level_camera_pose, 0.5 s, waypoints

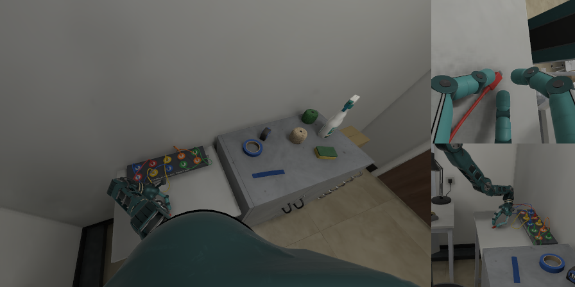R -238 779 189, 62 62 -48, -29 -39 -87, 24, tips 0 -20 153, 17 10 152, -18 10 153. Base. Camera 811, 0 79 61, 100 0 0
R440695297562562452471461413024t500500500i500500500m500500500 B500500500

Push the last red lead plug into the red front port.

R441698297562562452471461413024
